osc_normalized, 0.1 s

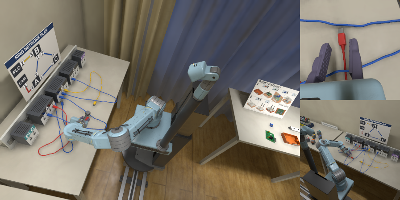R 482 144 59, -9 -81 -58, -99 11 0, 33. Base. Camera 195 690 1105, -8 -63 -77, -96 -15 22

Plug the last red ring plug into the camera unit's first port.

[0.000, 0.000, 0.000, 0.000, 0.000, 0.000, 0.08, 0.000, 0.000, 0.000]
